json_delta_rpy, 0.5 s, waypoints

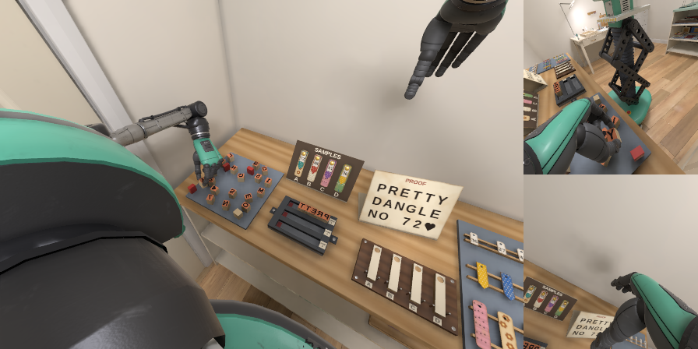R 552 52 1225, 0 0 -100, 100 0 0, 96, tips 15 -12 123, 21 106 124, 4 106 125, -13 107 122, -28 104 102. L 306 487 878, -37 7 -93, 16 99 1, 9, tips 15 -29 124, 16 -62 125, 7 -44 65, -10 -41 58, -21 -40 53. Base. Head 37 46. Camera 83 49 1390, 52 42 -74, 60 -80 -3

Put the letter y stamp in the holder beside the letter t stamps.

{"right": {"position": {"x": 0.4, "y": -0.1, "z": -0.2}, "rotation": {"roll": 0.0, "pitch": -0.1, "yaw": -0.1}}, "left": {"position": {"x": 63.7, "y": -130.5, "z": 6.6}, "rotation": {"roll": -0.2, "pitch": 2.9, "yaw": 7.6}, "grip": 0.00, "thumb": {"thumb_x": 1.3, "thumb_y": -14.8, "thumb_z": -4.1}, "index": {"index_x": 1.8, "index_y": 13.4, "index_z": -3.9}, "middle": {"middle_x": 0.0, "middle_y": -1.0, "middle_z": -2.0}, "ring": {"ring_x": 0.0, "ring_y": -1.0, "ring_z": -2.0}, "little": {"little_x": 0.3, "little_y": -0.2, "little_z": -0.3}}, "base": {"forward": -0.4, "left": 0.2, "turn_left": 0.0}}
